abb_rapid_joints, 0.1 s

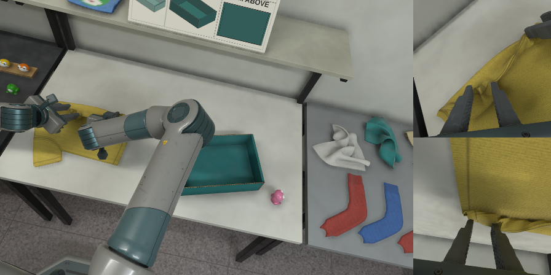R joints 101 14 -127 110 -145 71 120, 707 -44 795, 76 -2 -64, 0 100 -2, 34. L joints 74 40 -87 122 -147 77 53, 668 135 806, 68 -12 -72, -44 -85 -27, 34. Torso joints 584. Base. Camera 96 -346 1745, 54 -2 -84, 19 -97 14
T_ROB_R: MoveAbsJ [101.1,13.5,-126.9,110.0,-144.9,71.0,119.5], vmax, fine, tool0;
T_ROB_R: g_MoveTo 34.3;
T_ROB_L: MoveAbsJ [73.8,40.4,-87.0,121.6,-146.7,77.0,52.6], vmax, fine, tool0;
T_ROB_L: g_MoveTo 34.5;
Set_torso [583.8];
Set_base [0.0,0.0,0.0];

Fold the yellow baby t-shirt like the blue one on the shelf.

T_ROB_R: MoveAbsJ [102.8,13.6,-126.5,112.6,-143.6,72.4,120.2], vmax, fine, tool0;
T_ROB_L: MoveAbsJ [74.9,41.1,-86.4,124.1,-145.3,78.9,53.0], vmax, fine, tool0;
